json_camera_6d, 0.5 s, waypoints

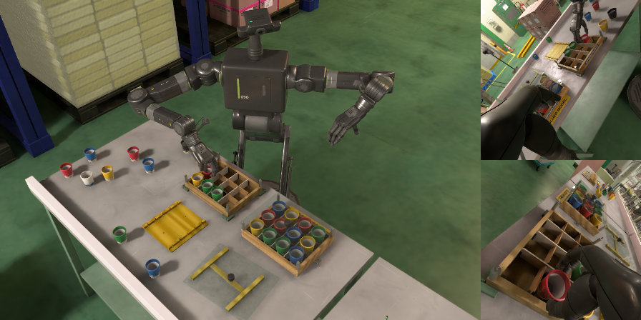R -139 42 1996, 4 75 66, 71 44 -54, 51, tips 15 14 124, 24 80 125, 7 80 126, -10 41 61, -22 40 55. L 401 -95 1810, 4 75 66, 94 -25 22, 96, tips 15 12 123, 21 -106 124, 4 -106 125, -13 -107 122, -28 -104 102. Base. Camera 2265, -4 -75 -66
{"right": {"position": [-0.139, 0.042, 1.996], "rotation": [0.699, -0.491, 0.520, 0.714, 0.444, -0.542], "gripper": 0.051, "thumb": [0.015, 0.014, 0.124], "index": [0.024, 0.080, 0.125], "middle": [0.007, 0.080, 0.126], "ring": [-0.010, 0.041, 0.061], "little": [-0.022, 0.040, 0.055]}, "left": {"position": [0.401, -0.095, 1.810], "rotation": [-0.334, -0.615, 0.715, 0.942, -0.252, 0.224], "gripper": 0.096, "thumb": [0.015, 0.012, 0.123], "index": [0.021, -0.106, 0.124], "middle": [0.004, -0.106, 0.125], "ring": [-0.013, -0.107, 0.122], "little": [-0.028, -0.104, 0.102]}, "base": [0.000, 0.000, 0.000]}

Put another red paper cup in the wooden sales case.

{"right": {"position": [-0.173, 0.017, 1.977], "rotation": [0.772, -0.442, 0.458, 0.635, 0.492, -0.596], "gripper": 0.057, "thumb": [0.015, 0.011, 0.124], "index": [0.024, 0.082, 0.125], "middle": [0.007, 0.083, 0.126], "ring": [-0.010, 0.041, 0.065], "little": [-0.021, 0.039, 0.059]}, "left": {"position": [0.401, -0.095, 1.810], "rotation": [-0.336, -0.617, 0.711, 0.941, -0.254, 0.224], "gripper": 0.096, "thumb": [0.015, 0.012, 0.123], "index": [0.021, -0.106, 0.124], "middle": [0.004, -0.106, 0.125], "ring": [-0.013, -0.107, 0.122], "little": [-0.028, -0.104, 0.102]}, "base": [0.000, 0.000, 0.000]}
